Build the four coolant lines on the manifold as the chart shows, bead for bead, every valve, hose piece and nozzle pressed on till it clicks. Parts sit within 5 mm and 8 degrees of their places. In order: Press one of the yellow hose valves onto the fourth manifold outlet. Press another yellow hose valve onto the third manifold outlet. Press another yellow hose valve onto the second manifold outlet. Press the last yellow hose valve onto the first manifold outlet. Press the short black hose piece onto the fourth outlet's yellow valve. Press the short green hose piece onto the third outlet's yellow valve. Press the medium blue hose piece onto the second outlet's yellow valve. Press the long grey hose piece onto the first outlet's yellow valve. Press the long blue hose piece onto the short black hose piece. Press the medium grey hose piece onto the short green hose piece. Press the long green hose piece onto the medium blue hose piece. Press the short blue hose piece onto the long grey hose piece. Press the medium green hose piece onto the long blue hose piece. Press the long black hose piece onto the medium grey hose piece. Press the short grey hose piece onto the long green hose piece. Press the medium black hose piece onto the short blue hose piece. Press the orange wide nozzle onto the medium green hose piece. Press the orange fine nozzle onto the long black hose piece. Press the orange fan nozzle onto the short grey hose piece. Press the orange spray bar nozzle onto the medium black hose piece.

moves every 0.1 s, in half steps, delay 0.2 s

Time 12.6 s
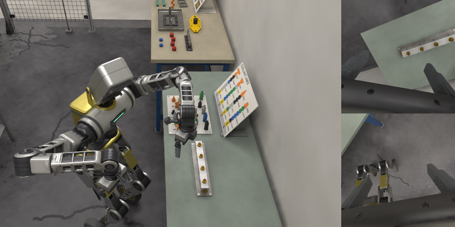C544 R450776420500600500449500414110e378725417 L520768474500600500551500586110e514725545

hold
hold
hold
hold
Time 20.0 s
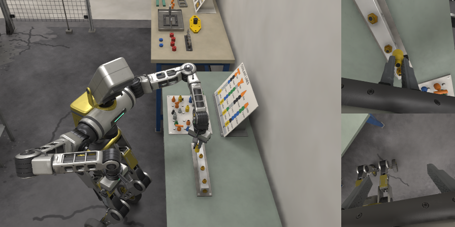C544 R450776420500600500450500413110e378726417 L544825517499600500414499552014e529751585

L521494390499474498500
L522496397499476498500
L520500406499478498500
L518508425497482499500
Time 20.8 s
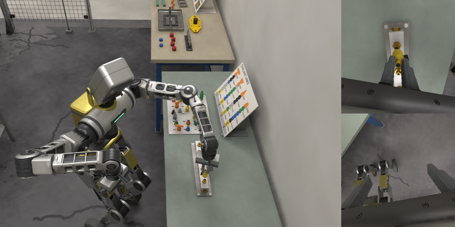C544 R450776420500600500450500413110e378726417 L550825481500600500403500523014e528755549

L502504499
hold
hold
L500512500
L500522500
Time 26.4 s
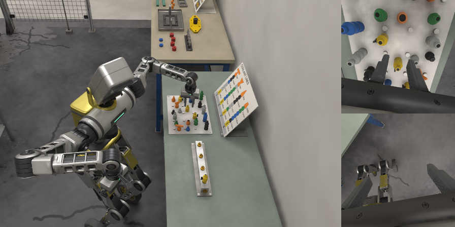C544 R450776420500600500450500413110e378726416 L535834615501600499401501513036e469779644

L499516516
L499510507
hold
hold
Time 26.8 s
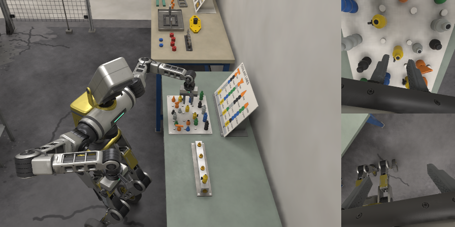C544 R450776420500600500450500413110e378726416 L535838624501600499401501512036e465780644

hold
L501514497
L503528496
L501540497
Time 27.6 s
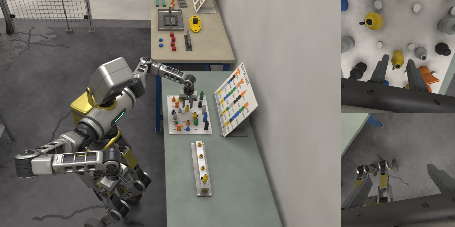C544 R450776420500600500450500413110e378726416 L535849623500600500401500512036e467780644

L500512500
L500506500
hold
hold
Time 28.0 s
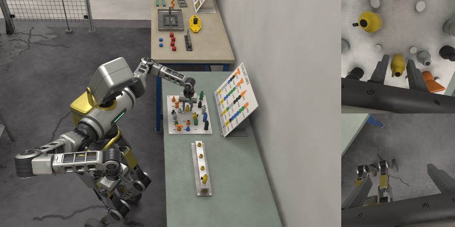C544 R450776420500600500450500413110e378726416 L535852623500600500401500512036e467780644

L500500500500500500464
hold
hold
hold
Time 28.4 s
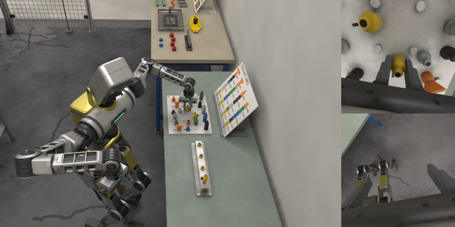C544 R450776420500600500450500413110e378726416 L535852623500600500401500512024e468780644

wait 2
L500486500500498500500
L501470497500496500500
L502452481500484500500e500500500
L504442463500470500500e508502498
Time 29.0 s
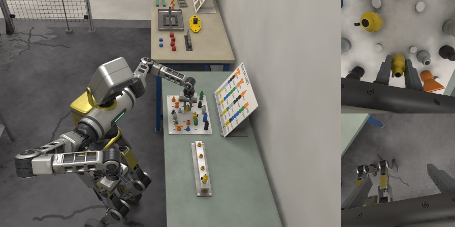C544 R450776420500600500450500413110e378726416 L535849623500600500401500511024e467780644

L508446434500460500500e525498497
L513460410498456501500e548488495
L514474398498454501500e562482490
L515482396500454500500e575470484
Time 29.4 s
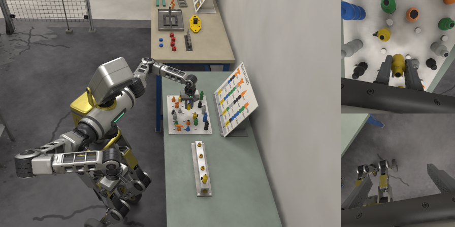C544 R450776420500600500450500413110e378726417 L536838610500600500401500484024e472779643

L515486396500454500500e582450481
L514492394498452501500e586448472
L515494391497452499500
L515492391499452498500
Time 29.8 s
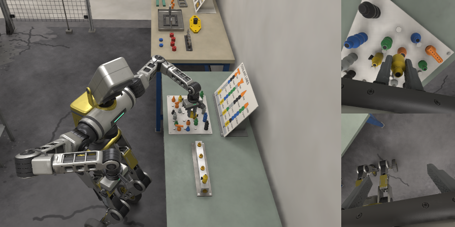C544 R450776420500600500450500413110e378726417 L539835587500600501413500451024e490770639

L514492394500454500500
L514492394497454499500
L514492394497452499500
L514492394498452501500
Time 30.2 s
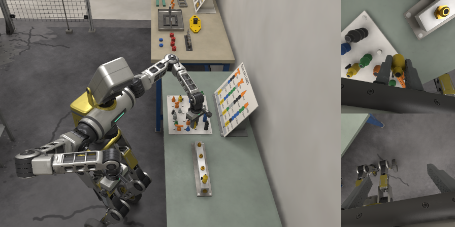C544 R450776420500600500450500413110e378726417 L542833564500600501434501425024e509761625

L516492393500452500500
L516492393499452498500
L515490396499454498500
L515492396497454499500
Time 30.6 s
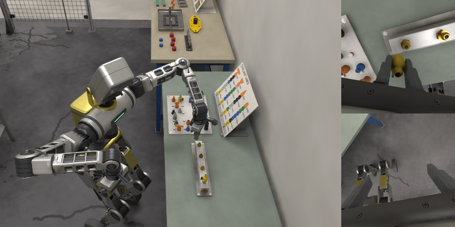C544 R450776420500600500450500413110e378726417 L544832544500600501461501408024e520757611

L514492394497454499500e532488400
L515494396500454500500e524488398
L514498403500456500500
L512504413500462500500
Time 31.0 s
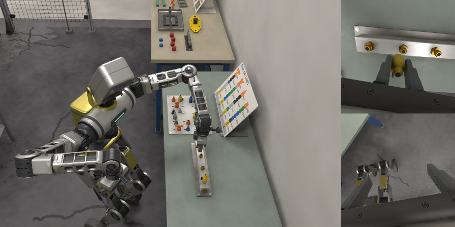C544 R450776420500600500450500413110e378726417 L548830518500600501498501400024e530753584

L509508431499470498500
L508512447499476498500
L505514469497482499500
L502514486500490500500
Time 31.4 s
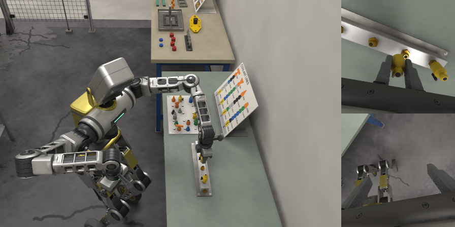C544 R450776420500600500450500413110e378726417 L549831504500600501520501402024e531754571

L502508495500496500500
hold
L500500500
hold
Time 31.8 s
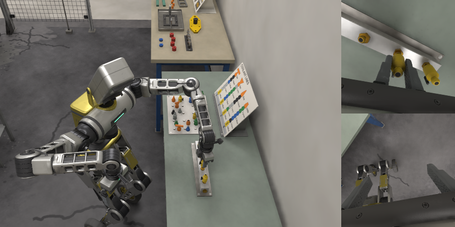C544 R450776420500600500450500413110e378726417 L550834500500600500527500404024e531756566

L501502502
L501512502
L501522502
L500524500
L500520500
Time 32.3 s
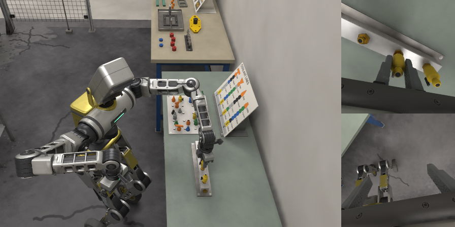C544 R450776420500600500450500413110e378726417 L550835501500600500527500404024e531757566

L499520503
L498522505501500502500
L498530505
L498534505504500503500
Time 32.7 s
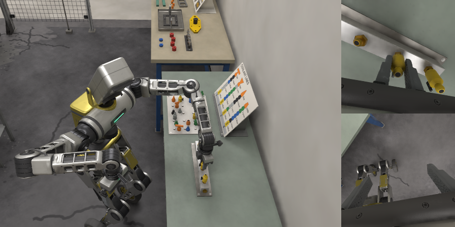C544 R450776420500600500450500413110e378726417 L550838501500600500527500404024e531759566

hold
L497534508
hold
hold
L497518504502500499500
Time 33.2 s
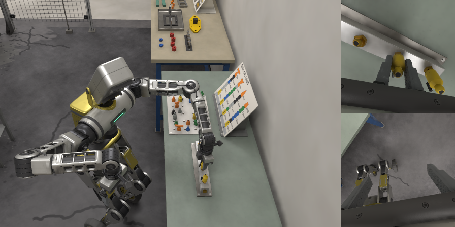C544 R450776420500600500450500413110e378726416 L550838501500600500527500404024e531759565

L498504501
L500500500
L500496500499500498500
hold
hold
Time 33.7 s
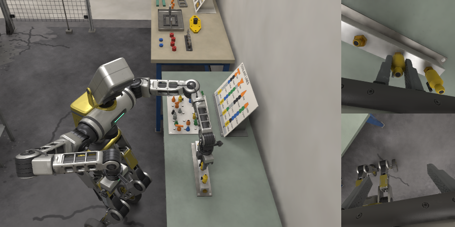C544 R450776420500600500450500413110e378726417 L550838501500600500527500404024e531759566

hold
L500498500502500499511
L500500500
hold
hold
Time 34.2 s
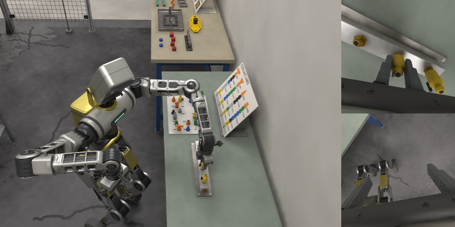C544 R450776420500600500450500413110e378726417 L550838501500600500527501404035e531759565

hold
hold
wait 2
L500486500
L499466503
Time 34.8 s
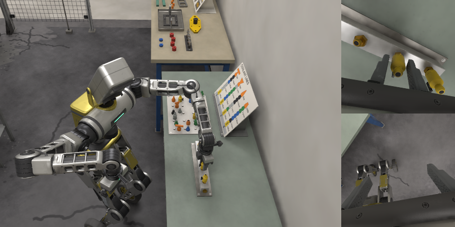C544 R450776420500600500450500413110e378726417 L550838501500600501527501404035e531759565

L498446505
L496436515
L492444544500502500500
L486460573500504500500
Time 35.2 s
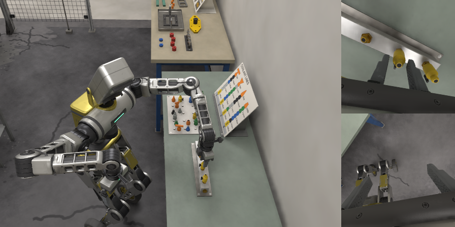C544 R450776420500600500450500413110e378726417 L550830501500600501527501404035e531756567

L484482596500504500500e486482597
L480494607500506500500e479490605
L477504610501506502500e473502606
L479508610501504502500
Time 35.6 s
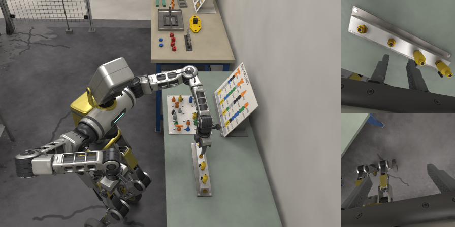C544 R450776420500600500450500413110e378726417 L546823521501600500524500403035e528750589

L480510611501504502500
L478510612501504502500
L477510610500504500500
L479510610502504499500
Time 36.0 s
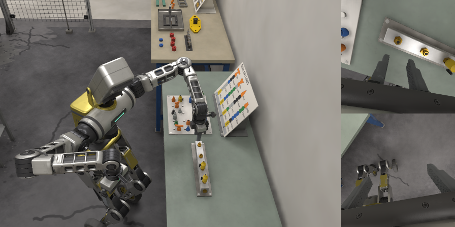C544 R450776420500600500450500413110e378726416 L542824545500600500521500402035e519754612

L479512610503506501500
L480510611
L480510611500504500500
L479510610500504500500
